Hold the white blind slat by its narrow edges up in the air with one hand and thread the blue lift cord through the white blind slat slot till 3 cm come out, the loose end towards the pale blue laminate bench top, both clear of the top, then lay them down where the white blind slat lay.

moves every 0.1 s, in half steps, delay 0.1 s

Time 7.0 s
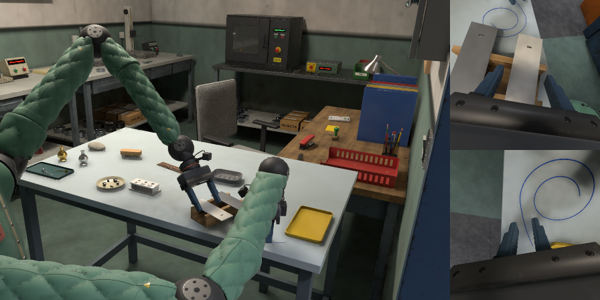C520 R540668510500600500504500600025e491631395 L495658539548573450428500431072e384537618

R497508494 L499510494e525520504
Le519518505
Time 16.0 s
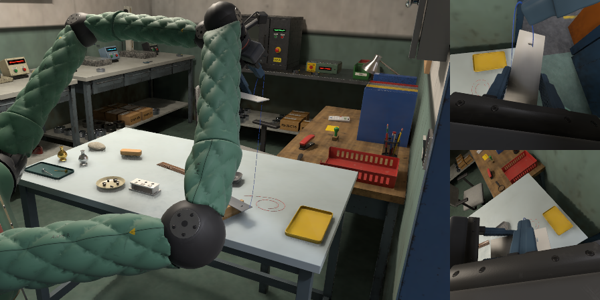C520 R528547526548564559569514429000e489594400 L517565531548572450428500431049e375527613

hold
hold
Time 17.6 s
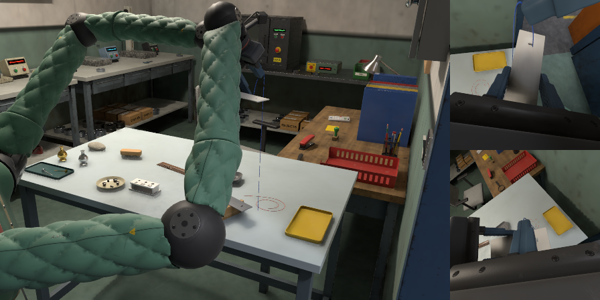C520 R528547526548564559569513429000e489594400 L517565531548572450428500431049e375527613

hold
hold
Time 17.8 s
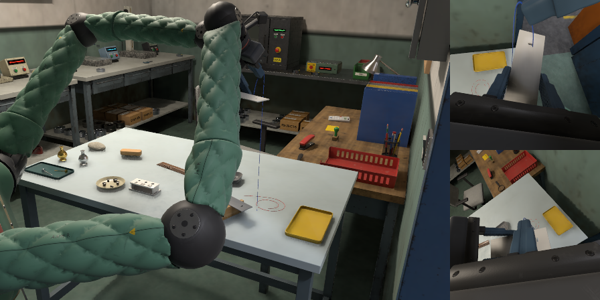C520 R528547526548564559569514429000e489594400 L517565531548572450428500431049e375527613

hold
hold
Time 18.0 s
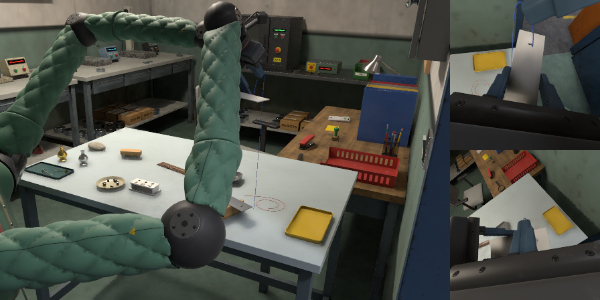C520 R528547526548564559569514429000e489594400 L517565531548572450428500431049e375527613

hold
hold
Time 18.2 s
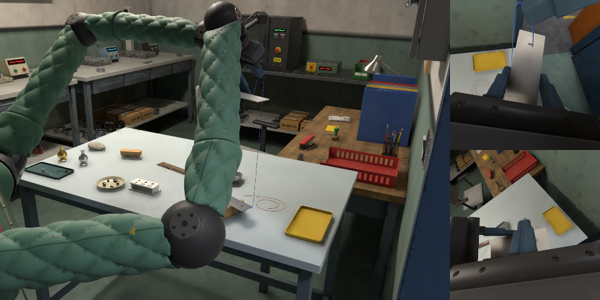C520 R528547526548564559569513429000e489594400 L517565531548572450428500431049e375527613

hold
hold
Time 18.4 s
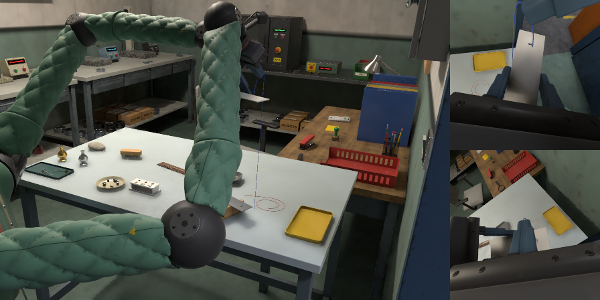C520 R528547526548564559569514429000e489594400 L517565531548572450428500431049e375527613

hold
hold
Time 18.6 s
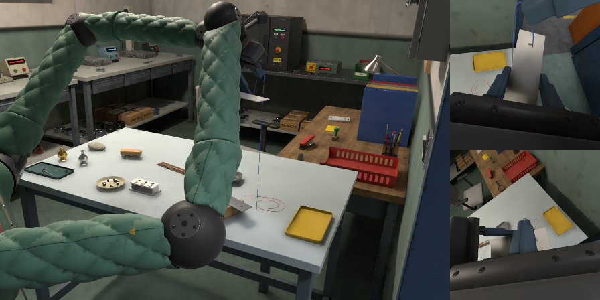C520 R528547526548564559569514429000e489594400 L517565531548572450428500431049e375527613

hold
hold
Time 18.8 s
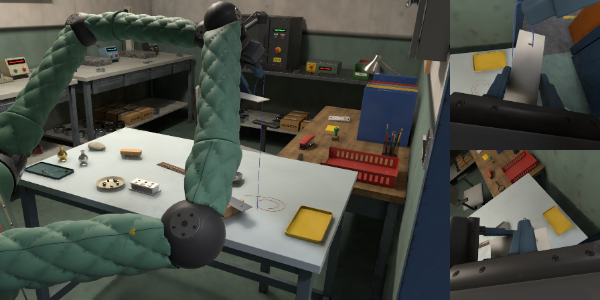C520 R528547526548564559569514429000e489594400 L517565531548572450428500431049e375527613

hold
hold
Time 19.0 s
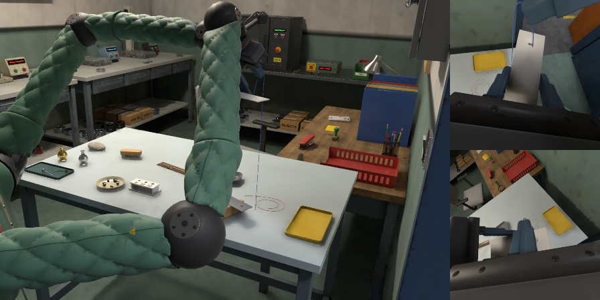C520 R528547526548564559569514429000e489594400 L517565531548572450428500431049e375527613

R499498496
hold
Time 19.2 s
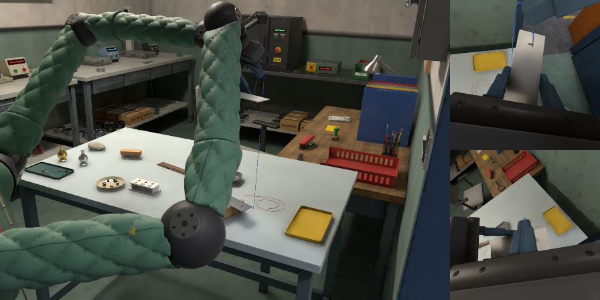C520 R528547526548564559569513429000e489594400 L517565531548572450428500431049e375527613

R501500496
R503500493
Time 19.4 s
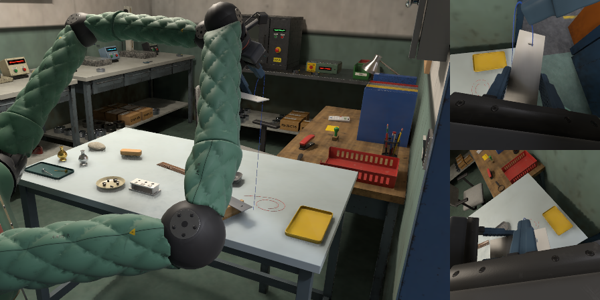C520 R529547526548564559569514429000e489594400 L517565531548572450428500431049e375527613

R503500493
R503500493
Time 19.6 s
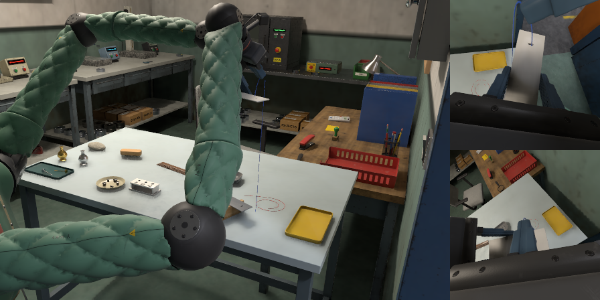C520 R529548526548564559569513429000e489594399 L517565531548572450428500431049e375527613

R501500496
R501500494
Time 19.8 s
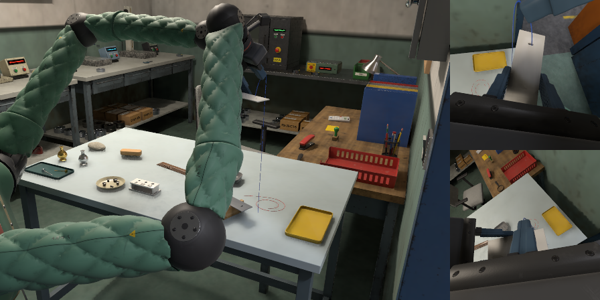C520 R530548525548564559569514429000e489595399 L517565531548572450428500431049e375527613

R499502494
R499502494
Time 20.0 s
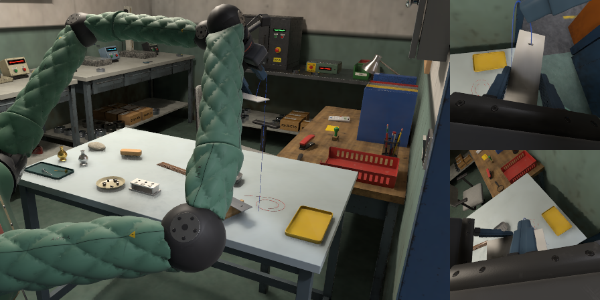C520 R530548525548564559569513429000e489595399 L517565531548572450428500431049e375527613

R499502494
R501502494
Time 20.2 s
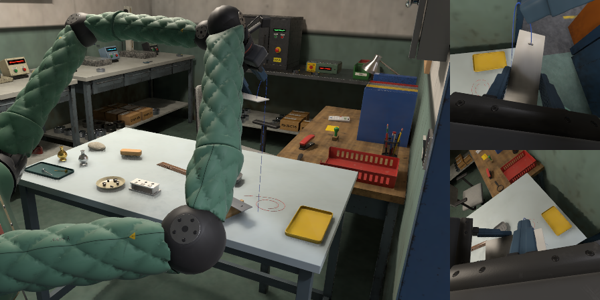C520 R530549525548564559569514429000e490595398 L517565531548572450428500431049e375527613

R501504494
R499506492
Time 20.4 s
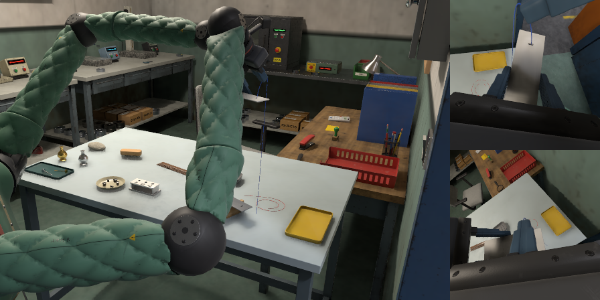C520 R531550524548564559569514429000e490596398 L517565531548572450428500431049e375527613

R495508493
R493512493
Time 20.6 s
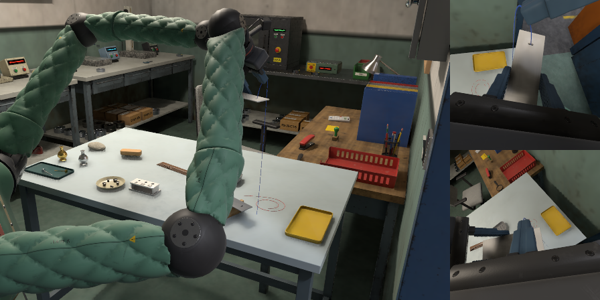C520 R531551524548564559569514429000e490597397 L517565531548572450428500431049e375527613

R491518493
R491520493
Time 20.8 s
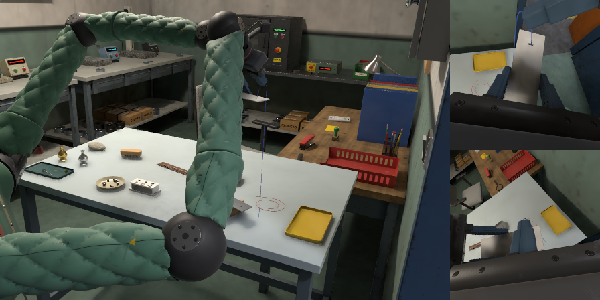C520 R530552524548564559569514429000e490598397 L517565531548572450428500431049e375527613

R491520493
R489516494
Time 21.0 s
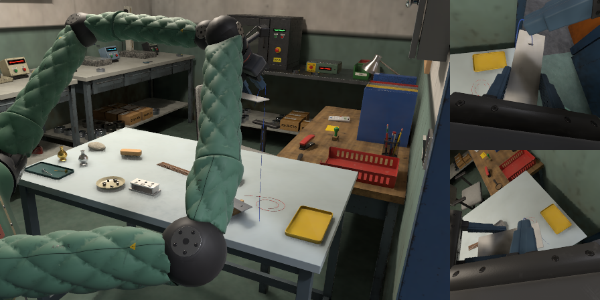C520 R529555523548564559569514429000e490600395 L517565531548572450428500431049e375527613

R491514493
R493510493
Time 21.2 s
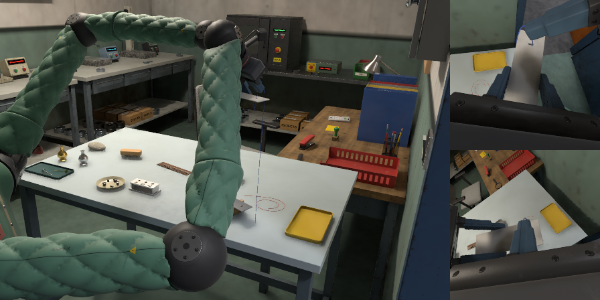C520 R529557523549564559569513429000e490601394 L517565531548572450428500431049e375527613

R495506495
hold
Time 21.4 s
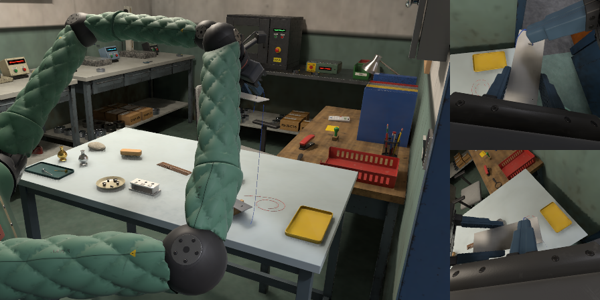C520 R528558522549564559569513429000e490602394 L517565531548572450428500431049e375527613

hold
hold
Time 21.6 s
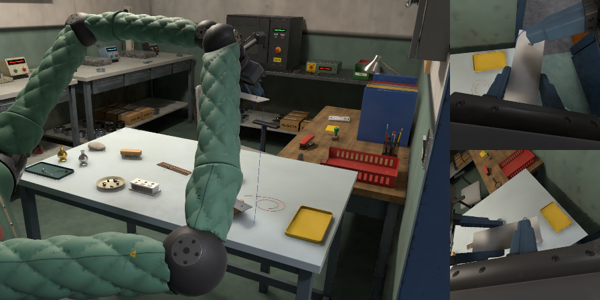C520 R528559522549564559569513429000e490602393 L517565531548572450428500431049e375527613

hold
hold
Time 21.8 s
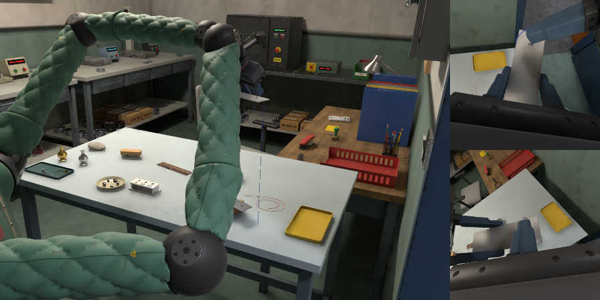C520 R528559522548564559569513429000e490602393 L517565531548572450428500431049e375527613

hold
hold
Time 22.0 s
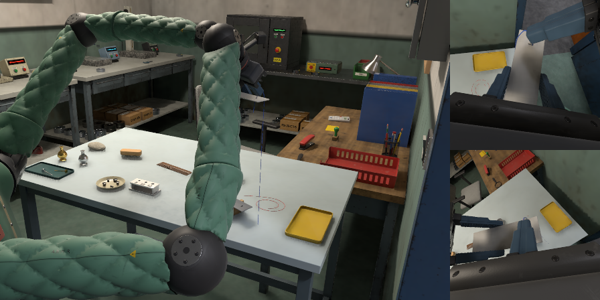C520 R528559522548564559569513429000e490602393 L517565531548572450428500431049e375527613

hold
hold
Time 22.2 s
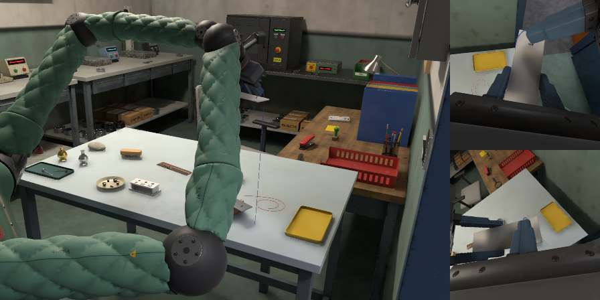C520 R528558522548564559569514429000e490602393 L517565531548572450428500431049e375527613

hold
hold
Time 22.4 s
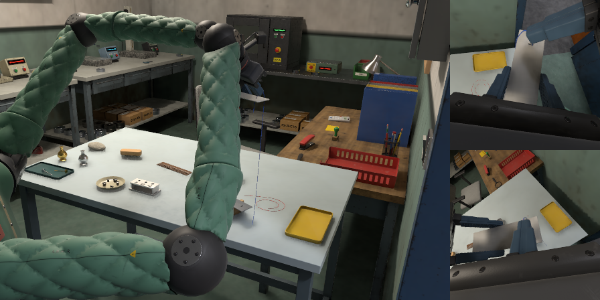C520 R528558522548564559569514429000e490602393 L517565531548572450428500431049e375527613

hold
hold
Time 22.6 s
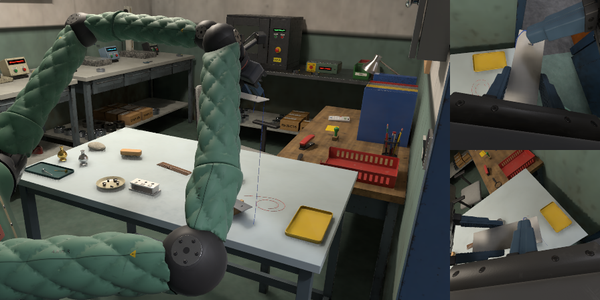C520 R528558522548564559569514429000e490602393 L517565531548572450428500431049e375527613

hold
hold
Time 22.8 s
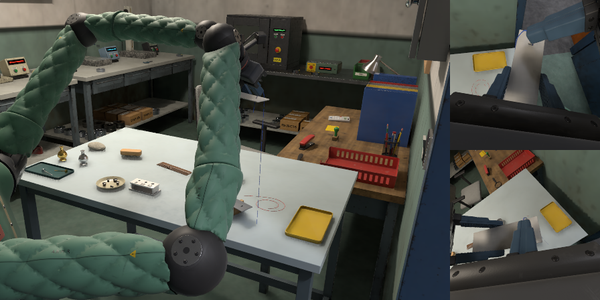C520 R528558522548564559569514429000e490602393 L517565531548572450428500431049e375527613

hold
hold
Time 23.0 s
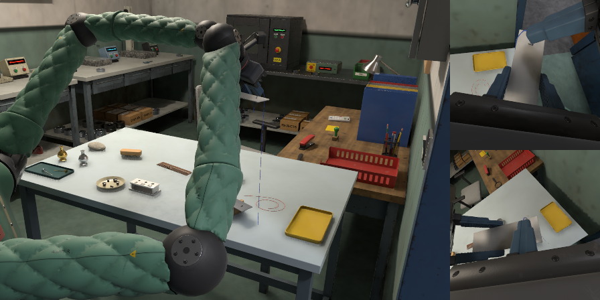C520 R528558522548564559569513429000e490602393 L517565531548572450428500431049e375527613

hold
hold
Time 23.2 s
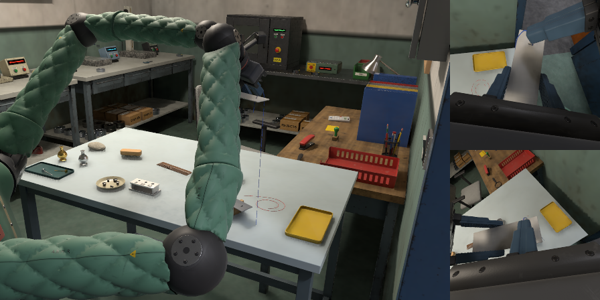C520 R528558522548564559569513429000e490602393 L517565531548572450428500431049e375527613

hold
hold
